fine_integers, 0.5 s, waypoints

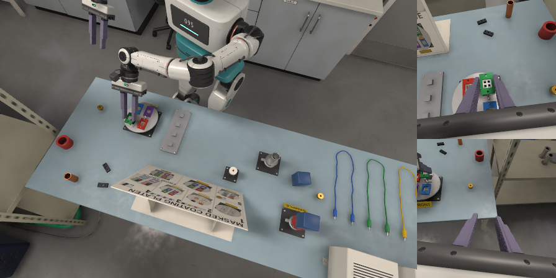R 412 -318 191, 56 10 -82, 17 -99 0, 44. L 562 -2 86, 54 22 -82, 37 -93 0, 33. Base. Camera 730 529 910, -34 -22 -92, -62 78 4
41214,-31831,19074,-29362,-2532,-9214,4362,56188,-155,8628,-28334,-5458,-9027,3261,0,0,0

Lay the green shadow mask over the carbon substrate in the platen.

41212,-31832,19064,-29361,-2531,-9213,4362,56111,-117,7619,-28395,-5476,-8985,2293,-19,-1,2
